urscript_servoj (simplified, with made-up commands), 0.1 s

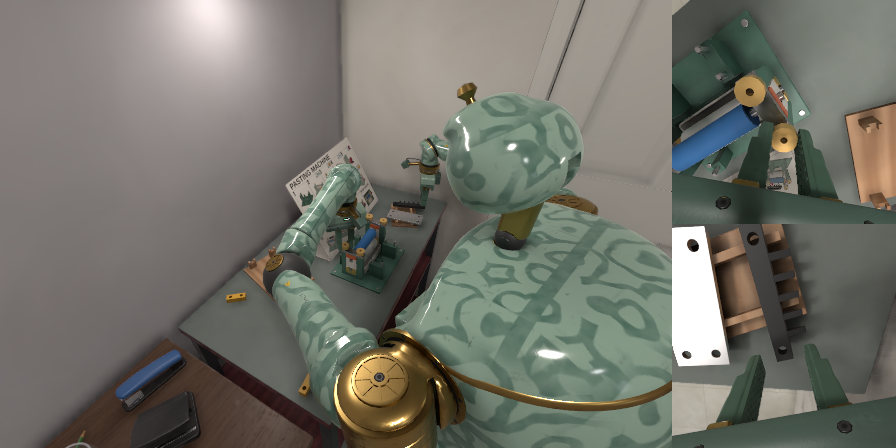R joints 84 58 -75 61 -130 103 -68, 558 -514 858, 0 0 -100, 60 -80 0, 38. L joints 86 -6 -70 70 116 -131 -89, 511 -73 924, 0 -1 -100, 44 90 -1, 22. Torso joints 261. Base. Camera 4 371 1514, 62 -50 -61, -65 -76 -3
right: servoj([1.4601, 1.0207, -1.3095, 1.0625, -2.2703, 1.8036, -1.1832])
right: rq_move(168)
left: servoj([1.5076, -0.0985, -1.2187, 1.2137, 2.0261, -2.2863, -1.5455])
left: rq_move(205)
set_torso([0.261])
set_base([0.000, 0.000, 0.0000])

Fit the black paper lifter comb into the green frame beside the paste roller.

left: servoj([1.5356, -0.0955, -1.2622, 1.2072, 2.0415, -2.2466, -1.3424])
left: rq_move(170)
set_base([0.000, 0.000, -0.0003])
